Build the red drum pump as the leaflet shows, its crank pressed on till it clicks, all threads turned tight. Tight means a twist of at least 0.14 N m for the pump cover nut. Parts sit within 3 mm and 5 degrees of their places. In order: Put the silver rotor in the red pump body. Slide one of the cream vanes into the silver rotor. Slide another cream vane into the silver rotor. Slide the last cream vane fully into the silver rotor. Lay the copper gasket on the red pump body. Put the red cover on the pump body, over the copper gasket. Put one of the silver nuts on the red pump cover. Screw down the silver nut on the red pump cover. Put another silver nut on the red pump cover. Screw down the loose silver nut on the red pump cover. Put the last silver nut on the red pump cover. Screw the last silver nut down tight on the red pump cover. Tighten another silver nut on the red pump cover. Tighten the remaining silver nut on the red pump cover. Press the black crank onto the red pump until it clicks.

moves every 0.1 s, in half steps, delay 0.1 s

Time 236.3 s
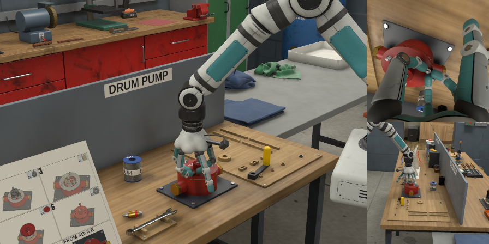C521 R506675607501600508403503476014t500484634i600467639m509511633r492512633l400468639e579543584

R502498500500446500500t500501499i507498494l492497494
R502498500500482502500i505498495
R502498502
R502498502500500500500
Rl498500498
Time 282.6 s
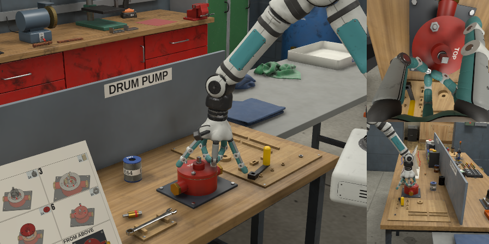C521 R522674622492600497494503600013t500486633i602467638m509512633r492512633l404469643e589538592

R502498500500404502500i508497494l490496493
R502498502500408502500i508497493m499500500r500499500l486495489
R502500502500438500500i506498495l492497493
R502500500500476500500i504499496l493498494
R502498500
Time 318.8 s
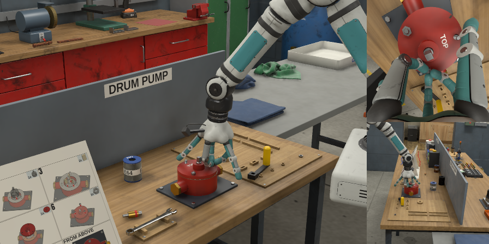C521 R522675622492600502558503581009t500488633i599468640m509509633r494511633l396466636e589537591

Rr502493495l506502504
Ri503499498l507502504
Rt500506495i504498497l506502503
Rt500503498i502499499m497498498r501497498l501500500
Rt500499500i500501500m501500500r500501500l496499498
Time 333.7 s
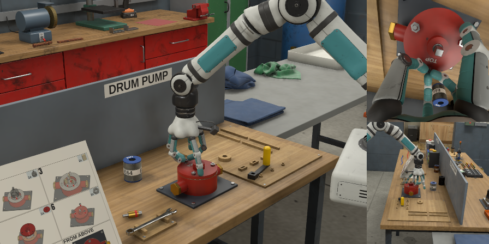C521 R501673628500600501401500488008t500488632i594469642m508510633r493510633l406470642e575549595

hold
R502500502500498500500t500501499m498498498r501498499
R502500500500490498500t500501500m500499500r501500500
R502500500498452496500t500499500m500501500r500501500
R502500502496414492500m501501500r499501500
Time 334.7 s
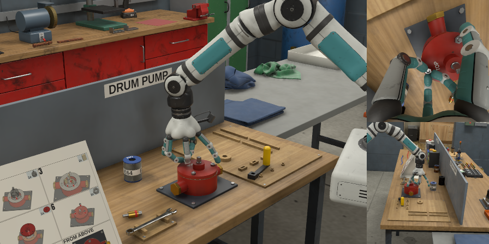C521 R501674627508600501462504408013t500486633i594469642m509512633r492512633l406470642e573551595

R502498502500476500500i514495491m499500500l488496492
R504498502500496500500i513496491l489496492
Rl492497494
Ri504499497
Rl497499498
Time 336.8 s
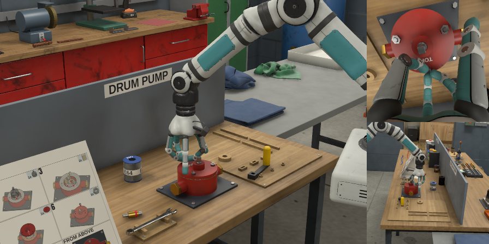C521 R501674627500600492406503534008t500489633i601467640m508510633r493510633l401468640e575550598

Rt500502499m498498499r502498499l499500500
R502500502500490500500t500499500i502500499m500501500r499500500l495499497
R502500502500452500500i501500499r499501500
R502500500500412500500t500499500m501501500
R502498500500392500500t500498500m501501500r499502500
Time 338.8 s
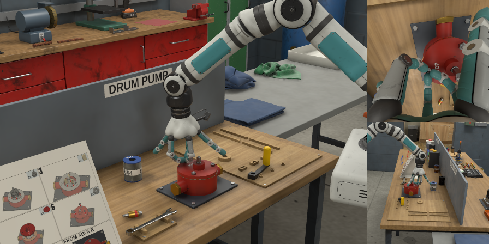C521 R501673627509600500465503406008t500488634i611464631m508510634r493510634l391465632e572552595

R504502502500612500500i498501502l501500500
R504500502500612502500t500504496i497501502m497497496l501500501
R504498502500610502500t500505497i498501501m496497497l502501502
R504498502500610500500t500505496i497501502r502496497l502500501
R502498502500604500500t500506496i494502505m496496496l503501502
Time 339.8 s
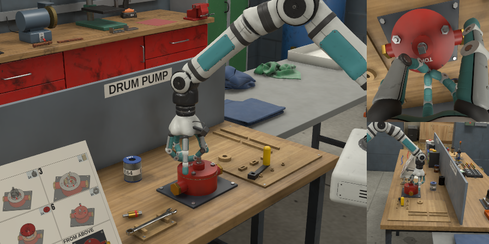C521 R501674627500600492406503533008t500488633i600468640m508510633r493510633l399467639e575550598

Rt500502499i499500500m498498499r501498499l499500500
R502498502500492502500t500499500i503499499m500501500r500501500l497499498
R502500500500454500500m501501500r499501500
R502500500500412500500t500499500
R500498500498392500500t500498500i501500499m501502500r499502500l497499498
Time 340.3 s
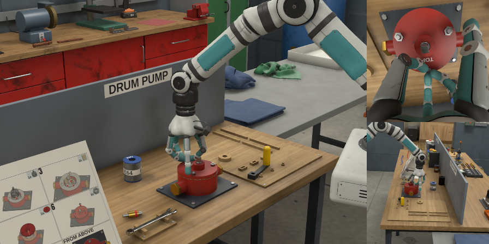C521 R501674628501600492402503519009t500487633i600467640m508510633r493510633l400467639e575550598

R502498500500390500500i501500499
R502498500500390500500i504499497l496499497
R502498500500390500500i508497494l494498495
R502498500500390500500i509497493l493498494
R502498500500394500500i508497493l493498494
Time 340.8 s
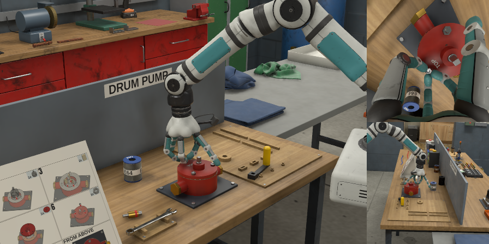C521 R501674628508600497435503424013t500485633i604466637m509512633r492512633l395466636e572552596

R502498500500432500500m499500500
R504498500500476500500i503499497l497499497
Ri503499497l498499498
Rm500499500
Rt500502500m499498500r501498500
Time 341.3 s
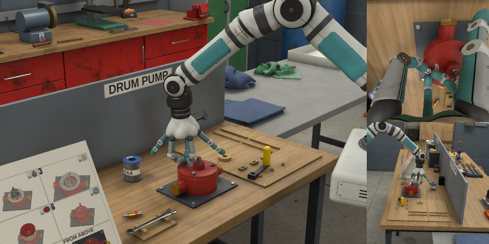C521 R501674628509600501481503402013t500485633i610464632m508512633r492512633l388464629e572552595

R502498500500504500500t500506500m497495500r503495500
R502498500500510500500
R502498502500546502500t500506499m499499499r500500499
R502500502500588502500t500503497i502499498m498498497r502497497l501500501
R504502502500606500500t500504495i499500500m496496495r502496495l504501504
R502502500500610500500t500503496i498501502r503496496l505502505
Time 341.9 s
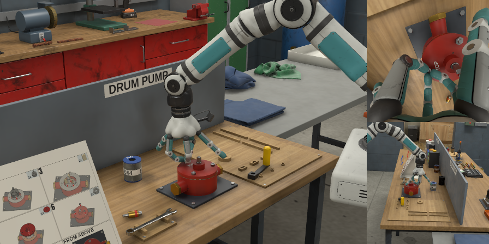C521 R501673628508600498448503415008t500489634i611464631m508510634r493511634l388463629e573552596

R502500502500610500500i497501503r503496497l506502505
R504500502498610500500t500505496i497501502m495496496
R504500502498610500500i497501502l504501503
R504500502500604500500t500506495i496501503m494495495r504495496l506502505
R504498500500568500500t500507495i494502504l506502504
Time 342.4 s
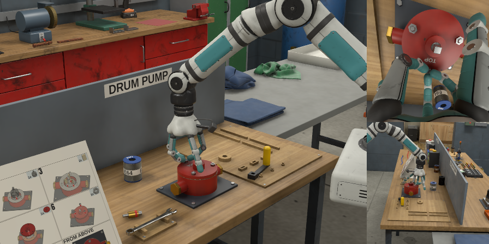C521 R501674627503600491400503503008t500488633i605466636m508510633r493510633l394466635e574551598

Ri494502504l506502504
R502498500500504500500i494502504m494494494
Rt500505496i493502504m495496495r504496497l506502503
Ri493502504l506502504
Rt500504497i496501502m495497497r503497498l504501503
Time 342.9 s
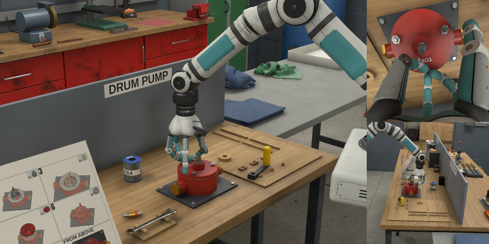C521 R501674627500600491406503533008t500489633i598468641m508510633r493510633l402468641e575550598

R502500502500498500500t500502499i501500499m498499499r501499499l499500499
R502500502500490500500t500499500i505499498m501500500r500501500l496499497
R502500502500454500500m501501500
R502500500500414500500t500499500r499501500l497499498
R502500500500394500500t500498500m501502500r499501500
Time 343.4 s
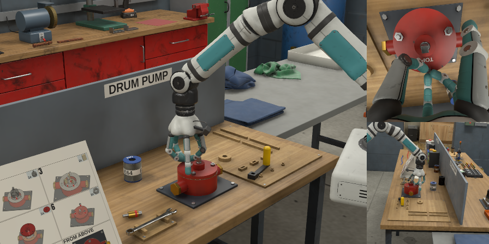C521 R501674628501600491402503518009t500488633i599468641m508510633r493511633l403468641e574551598

R502498500500390500500t500498500i502499498m501502500r498502500
R500498500500390500500t500498500i503499498r499501500l499499499
R502498500500390500500i507497495l492497495
R502498500500390500500i507497494m499500500l490497493
R502496500500394500500i508497493l489497492
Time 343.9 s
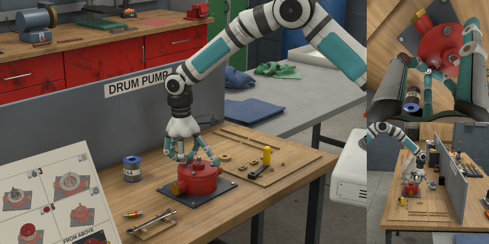C521 R501674628508600497435503424014t500485633i602467638m510512633r491512633l400467639e572552596

R502498500500432500500i508498493m499499499
R504498500500476500500i507498494l494498494
Ri506498495l496499496
Rl497499497
Ri504499496l498499498
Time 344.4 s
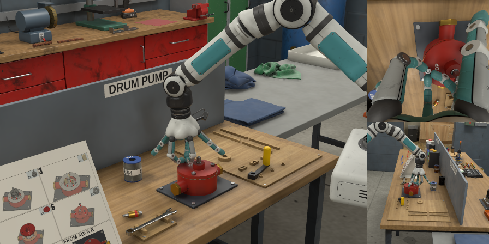C521 R501674627509600502481503402013t500485633i609464633m508512633r491512633l390464632e572552595

Ri502500498
Rt500502499i501500499m500499500r501499499l497499497
R502498500498502502500t500505499m498496500r503496499
R502498500498508502500t500506500m497496500r503496500
R502498502500542500500t500503500m497496500r503496500
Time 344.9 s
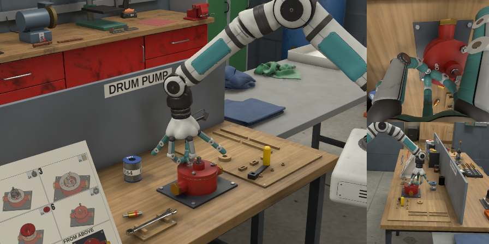C521 R501674627509600501480503402010t500487633i613464629m508510633r492511632l390464632e572551595

R502500502500584500500t500501499m499499499r501500500
R502502502500604500500t500503496i499500501m497497496r501498497l498499498
R504502502500610500500t500506495i494502505m495496495r503496496l501500501
R504500502500612500500t500508494m494494494r503494495l505501504
R504500502500610500500i494502505l507502506
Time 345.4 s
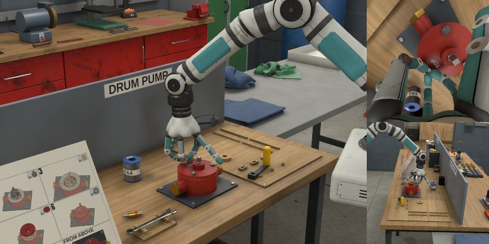C521 R501674627507600495419503441008t500488633i611464630m508510633r493510633l390464632e573552597

R502500502500610500500i494502505l507503506
R502500500500608500500i494502505l506502505
R502498500500572500500i494502504
Ri494502504l503501502
R502498502500504500500i493502504
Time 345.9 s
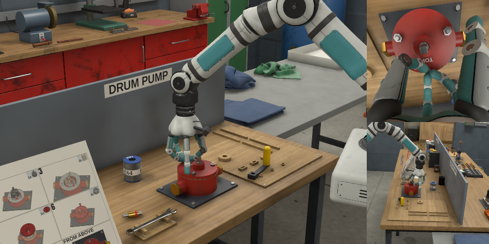C521 R501674627500600492405503531008t500488633i602467638m508510633r493510633l398467639e575550598

Ri493502504
Rt500507495m496495495r504496496l501501501
R502498502500498502500t500503498i501500500m498498498r502498498l501500500
R502500502500494502500t500499500i504499497m500501500r499500500l500499500
R502500502500460500500r499501500l500499500
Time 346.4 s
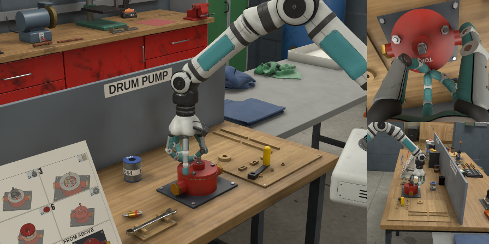C521 R501674627500600492405503533008t500488633i594469643m508510633r493510633l400468640e575550598

R500498500500416500500t500499500i503499498m501501500
R502498500498394500500t500498500m501501500r499502500l498500499
R502500500500390500500t500498500i504499498m501501500l496499497
R502500500500390500500i508497494l492498494
R502498498500390500500i509497493l491498493
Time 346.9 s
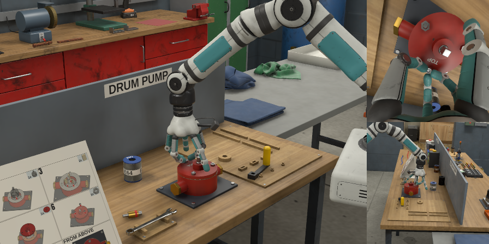C521 R501674628505600493408502460012t500486633i600468639m508511633r491511633l400467640e573552597

R502496500500390500500i509497493m500500499
R502498500500392500500i507498495l495499496
R502498500500428500500
R502498500500472500500t500500499i502499498l496499497
Rl497499496
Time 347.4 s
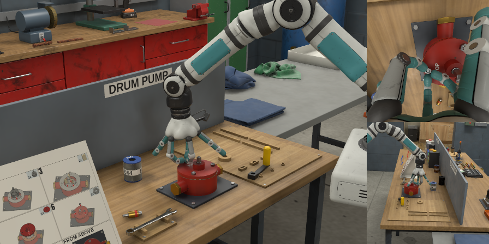C521 R501674627509600501478502402013t500485633i612464630m509511632r491511633l391465633e572552595

Ri502499498
Rt500501500i502499498m499500500r501499500
R504498500500504502500t500505500m497497500r503497500
R504498500500508502500m497496500r503496500l496498496
R504498502500542500500t500505500r503496500
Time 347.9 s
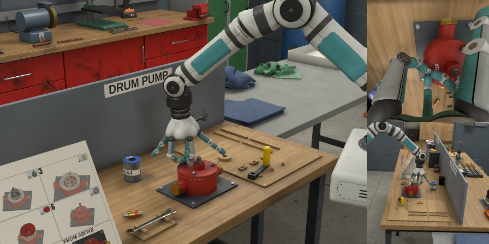C521 R501674627509600501480503402011t500487632i612463630m508511632r492511633l391465633e572552595

R502500502500584500500t500501499m499499499r501499499
R502500502500606500500t500504496i499501501m497497496r502496496l498499498
R504500502500610500500t500506494i496502504m495496494r503494494l502501502
R504500502500610500500t500507494i494502505m495495494r504494494l505502504
R504500502498610500500i494502505r504494495l507502505
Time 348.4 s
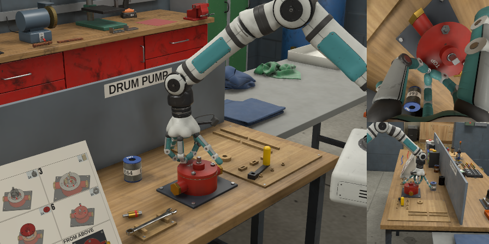C521 R501674627507600495419503442008t500488633i611464631m508510633r493510633l391464632e573552597

R504498502498610500500i494502505l506502505
R504498502500606500500i494502505l506502504
R504498500500572500500i494502505m494495495l506502504
R502498500500528500500i494502504
Rt500506495i497501502l505502503
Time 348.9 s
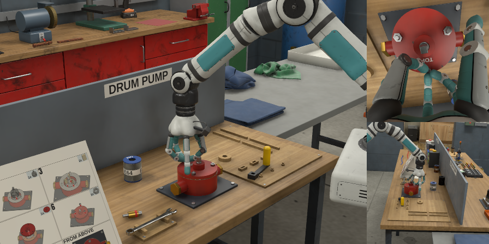C521 R501674627500600491405503531008t500488633i603467638m508510633r493510633l400468640e575550598

Rl505502503
Rt500506496i498500501m495496496r503495496
Rt500502498i499500501m498498498r501498498l499500500
R502498500500494500500t500499500i501500500m500501500r500501500l497499498
R502498500500458502500i501500500
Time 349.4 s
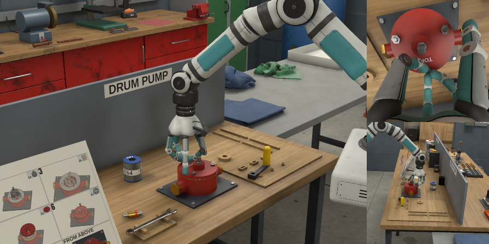C521 R501674627500600491406503533008t500488633i598468641m508510633r493510633l406469643e575550598

R502498500500416502500t500499500m501501500r499501500
R502500500500394500500t500498500m501501500r499501500
R502500500500390500500i505498496m501501500r499501500l492497495
R502498500500390500500i506498495l489496492
R502498500500390500500i507498495l489496491
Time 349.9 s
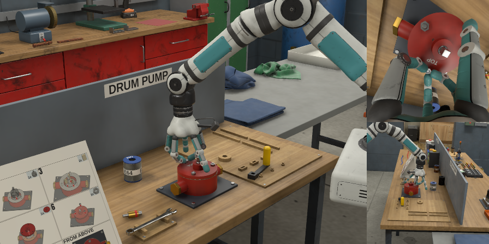C521 R501674627505600493409502460012t500486633i599468640m508511633r492511633l401468640e573552597

R502498500500390500500i509497493l495498496
R502498500500392500500i508497493
R502498500500428500500l497499497
R502498500500472502500i504499496l496499497
Rl496499497
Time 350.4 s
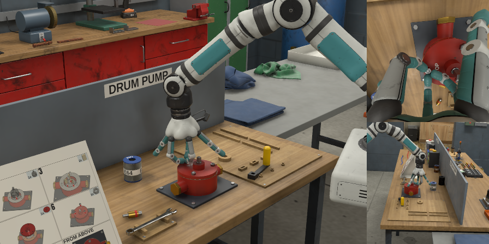C521 R501674627509600500479502402013t500486633i609464632m509511633r492512633l393465634e572552595

R504498502l493498493
Rt500501500m499499500r501499500l495499495
R504498502500504500500t500505500m497496500r503496500l497499497
R504498502500508500500r503495500
R502498502500542500500t500505500m497495500r503495500
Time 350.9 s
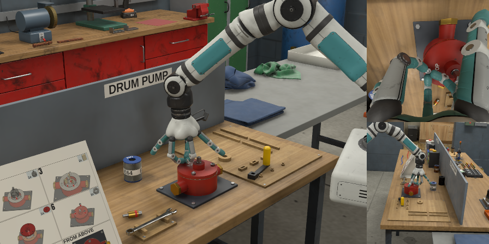C521 R501674627508600501480502402010t500487633i610465632m508511633r492511633l388464629e572552595

R502500502500584500500t500502497i503499497m498498497r502498497l501500501
R504502502500606500500t500504495i501499499m497497495r502497495l504501504
R504502502500610500500i499500501l506502505
R504500502500610500500t500504497i498500501r502497497l506502505
R504498500500610500500t500504497i497501503m496496497r502496497l505502504
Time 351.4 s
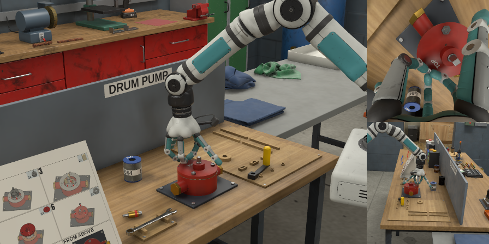C521 R501674628507600495419503442009t500488633i609464632m508510633r493510633l390464632e573552597

R502498500498610500500t500505496i497501503m496496496l506502505
R502498502498608500500i494502505r503495497l506502505
R502498502500572500500t500506495i495502504m495495495r504495496l506502504
R502498500500528500500
Rt500507495i498501501l504501503
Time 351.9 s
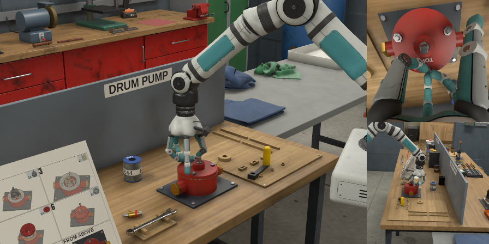C521 R501674627500600491405503531008t500488633i603466638m508510633r493510633l399467639e575550598

Ri499500500l506502504
Rt500506496m496495496l506502503
R502498502500498500500t500503498m498498498r501498498l501500500
R502498502500492500500t500499500m501500500r500501500l496499497
R502498502500458502500m500501500
